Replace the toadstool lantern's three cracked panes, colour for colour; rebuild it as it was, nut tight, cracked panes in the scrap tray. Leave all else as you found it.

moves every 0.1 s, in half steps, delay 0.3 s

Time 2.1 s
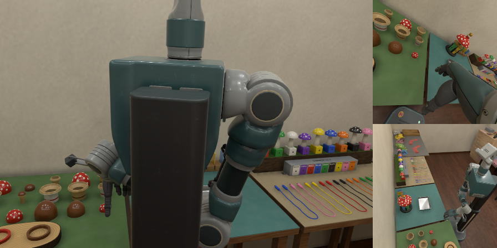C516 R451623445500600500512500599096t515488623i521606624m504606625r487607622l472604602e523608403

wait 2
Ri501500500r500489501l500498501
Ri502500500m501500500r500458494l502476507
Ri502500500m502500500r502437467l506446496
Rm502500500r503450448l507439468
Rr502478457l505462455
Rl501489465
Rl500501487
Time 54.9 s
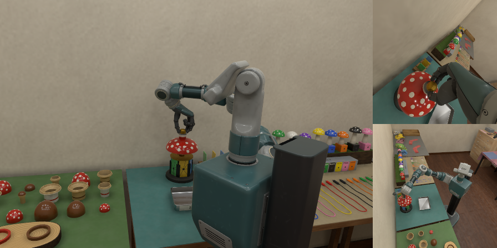C516 R502601569500600500591500542025t515524624i524565625m506564625r490540566l479539560e555553525

R498500496t502519496i499494498m500494497r500500497l500500497
Rt502521494i499491497m500491496
Rr500500497l501500497
Ri498490497m499489496r500500497l501501497
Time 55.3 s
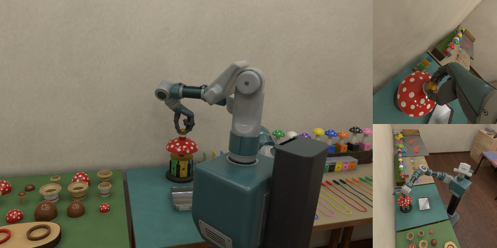C516 R502601569500600500591500542023t515525624i524564625m506563625r490540565l479539559e555553525

hold
R499500498500496500500r500500497l500500498
R499498498500482500500t501520494m500490496l500500498
R499498498500458500500r500501497l500500498
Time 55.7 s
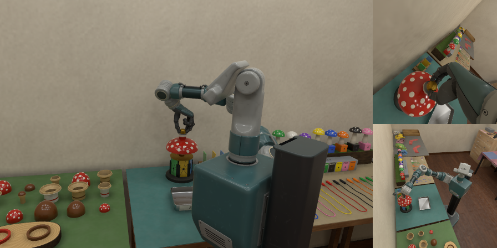C516 R502601569500600500591500542022t515526624i524564625m506562625r490540561l479540555e555553525

R500498500501424502500e566494503
R499498498501396502500
R498498496501384502500r499501499l500501499
R498498496500382500500e609524503
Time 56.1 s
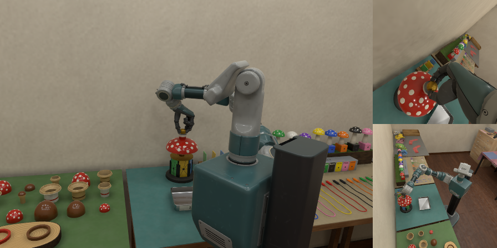C516 R502601569500600500581500559022t515526624i524564625m506562625r490540558l479540553e558553525

R498498496502382499500
R498498494502382499500r500501499l500501499e598542497
R498498494501384502500
R500498494500386500500
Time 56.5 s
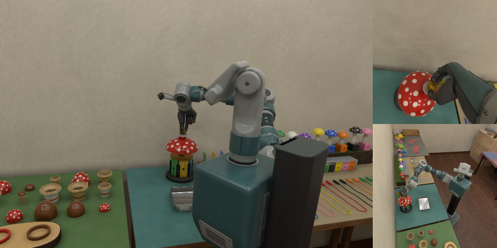C516 R502601570500600499514501599022t515526624i524564625m506562625r490541557l478541552e578555526

R500498494500390500500e546540496
R500498494500394500500
R500498494498398501500
R500498494498400501500e481536516
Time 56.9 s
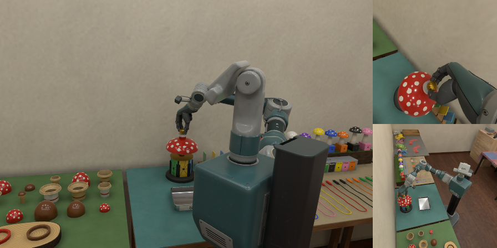C516 R502601570501600500438500579022t515527624i524564625m506563626r490542556l478542551e595564526

R501498493498400501500e460538523
R502498495497394499500
R502498495499388498500
R501498493499382498500
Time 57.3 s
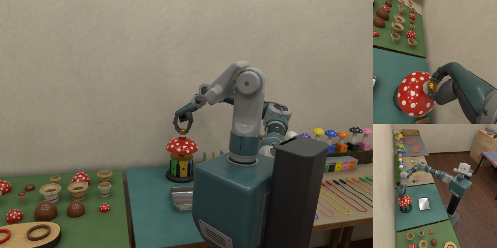C516 R501601570500600501402500519022t515527624i524564625m506563626r490542556l478542551e596570527

R503500492497392499500e380492514
R504500494497422499500t501518495m499488495r500501499
R504498494500454500500t501511497i499494498m500493497r500501500
R502498495500480500500t501502500i500499500m500499500r500499500
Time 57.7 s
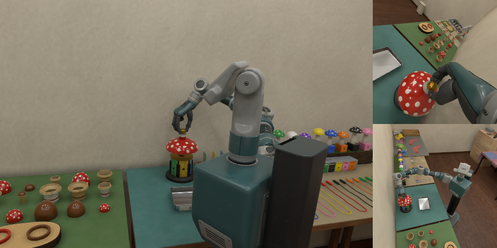C516 R501601569500600501411500454022t515527624i524565625m506563626r490542556l478542551e581573531

Rt501499500i500501500m501501500r500499500
Rt501499500i500502500m500501500
Rt501498500i500502500m500501500
Rt501498500i500503500m500501499
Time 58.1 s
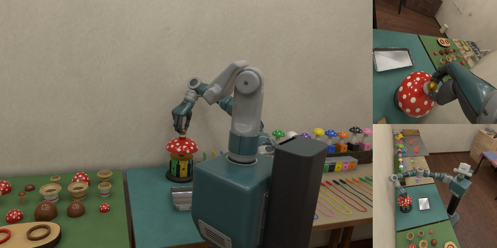C516 R501601569499600499436499423024t514526624i524565625m506564626r490542556l478542551e568572532

Rt501494500i500507500m500509499r500499502l500499502
Rt500496500i500506500m500510499r500499506l500499503
R500500496m500507499r500499505l501498506
Rm500501500l500500504
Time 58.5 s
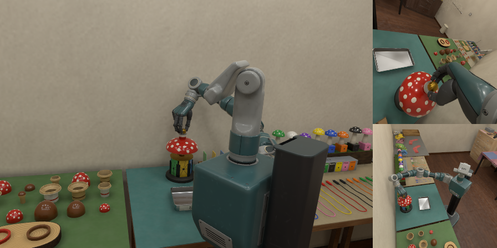C516 R502601569500600499436499423029t515524624i524568625m506567626r490542556l478542551e567572532

R500498496502516499500m500498500r500500502l500500502
R501498497502556499500r500500502l500500502e568496496
R501498497500592500500r500500502
R503498497501608502500r500500502
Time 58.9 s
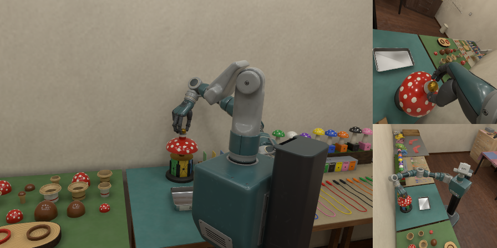C516 R502601569500600499435499424039t515520624i524573625m506575625r490540561l478540556e567572532

R500496496501610502500r500500502l501500501
R498496496501608502500r500500502e580498478
R497498497501606502500l500500501
R498498496501604502500r500500501l500499501
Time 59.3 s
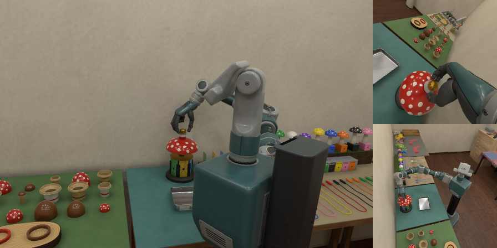C516 R502601569501600500403501475038t515520624i524573625m506574625r490540564l478540558e584572531

R498498496499602503500e520484490
R498498496499602503500
R498498496500604500500
R499500498500608500500e454462504
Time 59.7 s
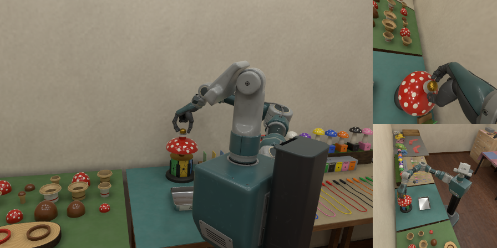C516 R502601569501600500411501546038t515520624i524573625m506574625r490540566l478539559e597571527

R499498498500610500500t500502500i500498500m500498500
R501498497500612500500t500504500i500495500m500495500
R501498497499606498500t500504500e413462505
R501500497499572498500t500504500i500495500m500495500
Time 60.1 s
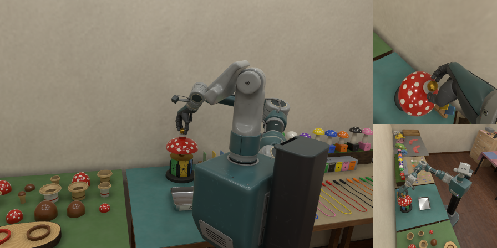C516 R502601569500600499456500590038t515520624i524573625m506574625r490540566l479539560e593565527

R501498497501532497500t500503500i500495500m500495500
R503500497500508500500t500503500i500495500m500495500
Rt500499500i500495500m500495500
Rt500501500i500499500m500499500
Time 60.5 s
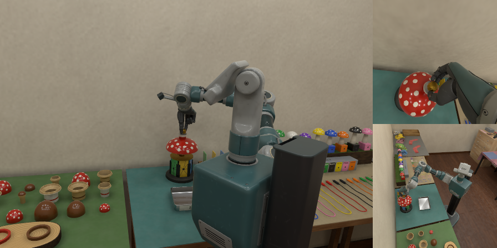C516 R502601570500600500524500597028t515525624i524567625m506568625r490540566l479539560e579558527

R498500496499492498500t500508499i499497499m500497499r500500499l500500499
R500500496499478498500t501517496i499494498m500495497r500500497l501500497
R503500497500454500500t502521494i498490497m500491496
R503500497500422500500r500500497l501501497
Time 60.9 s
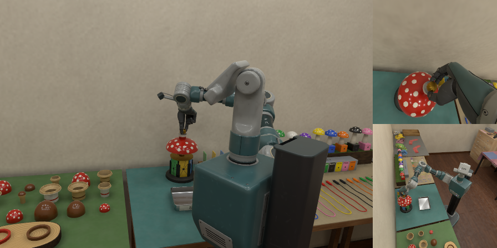C516 R502601570499600500525500597026t515524624i524565626m506564626r490540566l479539559e578557527

R503500497500396500500t502520494i498489496m499490496r500500497l501501497e581538493
R501500497500386500500r500500497
R500498496501386502500i498488497r500500497l500500498
R500498496501390502500
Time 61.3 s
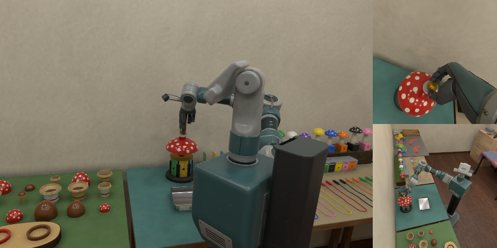C516 R502601570500600500495500600022t515527624i524565626m507564625r490540563l479539556e586561527

R503498497501394502500t501518495r500501497l500500498
R501498497500396500500
R503500497500396500500
R502500495500392500500t500518495i499486496r499501499l500501499
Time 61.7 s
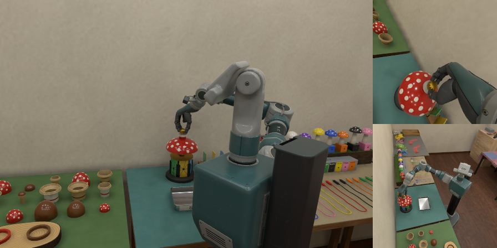C516 R502601570500600500426501567022t516528624i524566626m506564625r490540559l479540554e597569526

R502500495500392500500
R502500495500414500500
R502500495498444501500t502518495i497487496r500501499l500501499
R503498497499474498500
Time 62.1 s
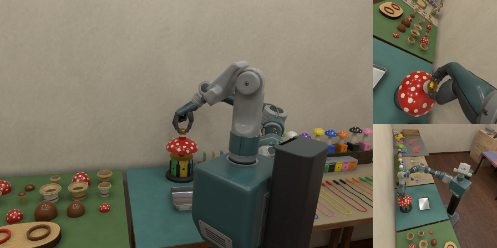C516 R502601570500600500400500501022t515528624i524566626m505564625r490541557l479540552e593573529

R503494497
R503490497
R503490497t504518495r500501500
R503492497
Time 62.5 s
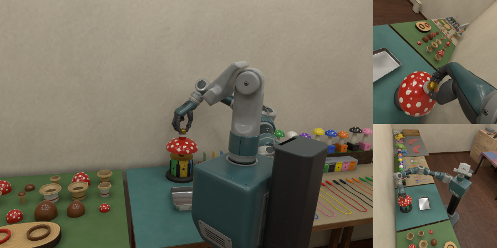C516 R502601569500600500410500457022t513528624i524565626m505564625r490542556l478542551e582573531

hold
hold
hold
R503478497
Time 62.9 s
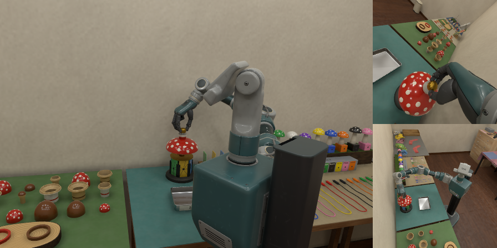C516 R502600569500600500410500457022t514528624i524565626m505564625r490543556l478542551e582573531

R501462493
R487458469500504500500
R470470443500506500500t503513497i498490497m501495499e507488497
R459498421500508500500t503515495i498489496m501494498e520496496
R456526412500508500500t502517495i498488496m500493498e524506497
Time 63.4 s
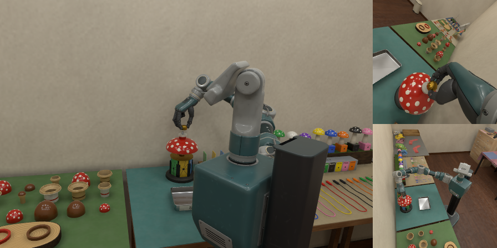C516 R502596569500600500409500458022t515527624i524565626m505563625r490543556l478542551e581572531

R456550412500510500500t502520494i498487496m500492497e523514497
R457558416498510501500i498488496
R461566421498512501500
R462568423499512503500
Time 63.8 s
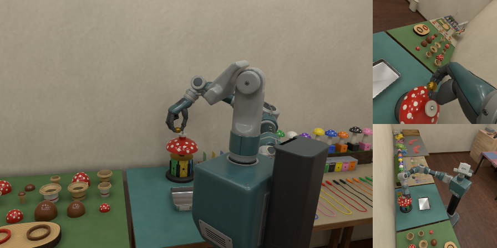C516 R495595556500600500407501462022t516527624i524564626m506563625r490543556l478542551e585571530

R463570424501512502500
R463572424500510500500
R463574424500510500500e489508505
R464574426500510500500e483502505
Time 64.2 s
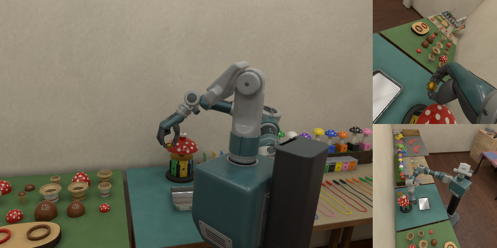C516 R487609540500600500405500470022t515527624i524564625m506563625r490543556l478542551e587574530

R464572426501510502500
R464574426498510501500
R464574426498510501500
R464572428500512500500
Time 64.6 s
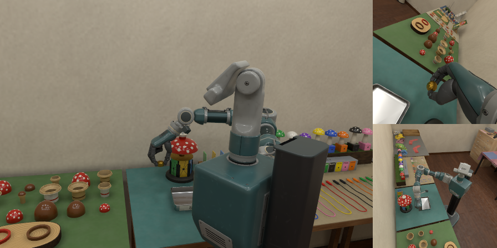C516 R479624526500600500403501477022t515527624i524564625m506563625r490543556l478542551e584576531

R464572428501512502500
R465570430501510502500e441516504
R471560439500508500500e445518503
R479546453500506500500e452518500
